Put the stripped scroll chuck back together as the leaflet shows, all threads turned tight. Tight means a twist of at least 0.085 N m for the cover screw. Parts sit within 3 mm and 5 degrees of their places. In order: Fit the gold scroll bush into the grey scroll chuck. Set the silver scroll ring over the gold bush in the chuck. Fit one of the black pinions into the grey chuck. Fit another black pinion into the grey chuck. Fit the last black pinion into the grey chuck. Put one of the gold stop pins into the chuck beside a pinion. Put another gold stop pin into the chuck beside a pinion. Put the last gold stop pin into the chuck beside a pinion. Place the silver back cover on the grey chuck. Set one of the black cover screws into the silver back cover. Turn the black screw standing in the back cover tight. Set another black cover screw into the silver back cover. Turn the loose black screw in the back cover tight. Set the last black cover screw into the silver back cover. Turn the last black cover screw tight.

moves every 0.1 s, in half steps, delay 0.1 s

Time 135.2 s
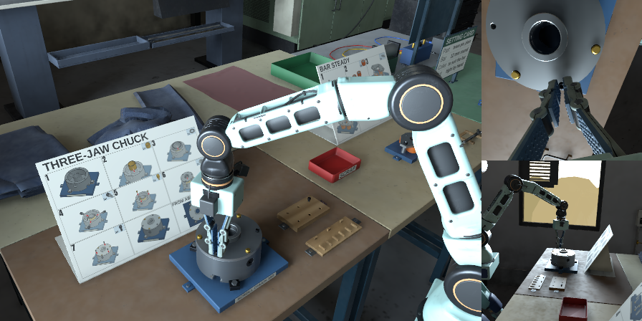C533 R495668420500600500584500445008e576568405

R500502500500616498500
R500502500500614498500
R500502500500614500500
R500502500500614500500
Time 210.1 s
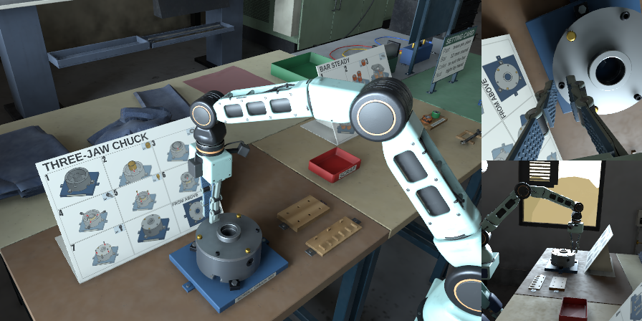C533 R489669450500600500568500427018e566577413

R500500500500382500500
R500500500500410502482
R500500500500456502500
R500500500
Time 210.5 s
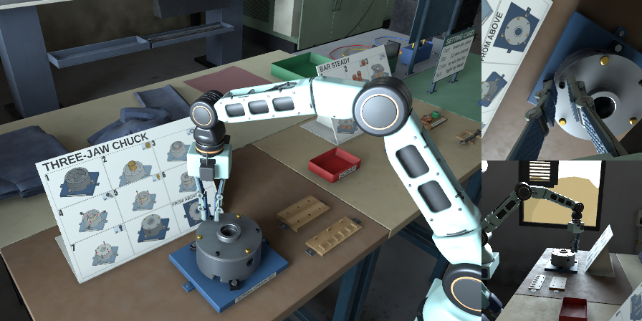C533 R489669450500600500600500501013e568578418

hold
hold
hold
R500500500500526500500
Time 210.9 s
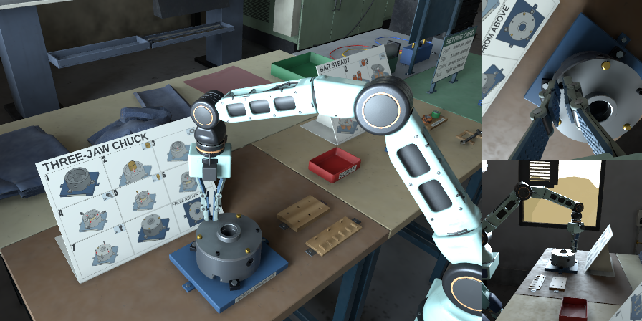C533 R489669450500600500600500502008e568578418

R500500500500572498500
R500500500500606498500
R500500500500616498500
R500500500500618498500
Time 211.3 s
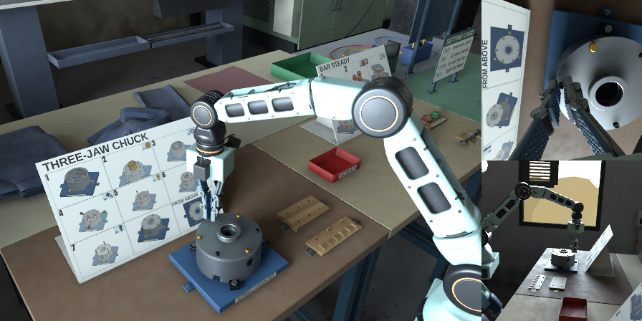C533 R489669450500600500579500439008e566578415

R500500500500616498500
R500500500500616498500
R500500500500616500500
R500500500500616498500
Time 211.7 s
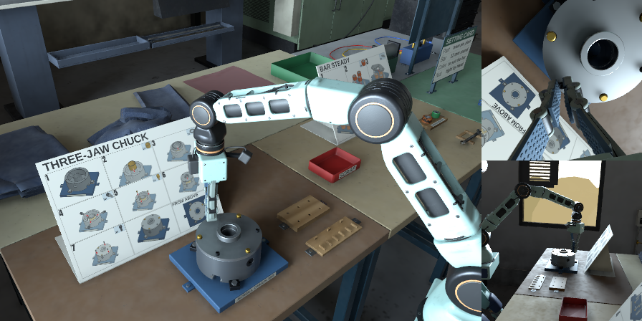C533 R489669450500600500515500401008e565577411

R500500500500616498500
R500500500500618498500e485502471
R500500500500616500500
R500500498500616498500
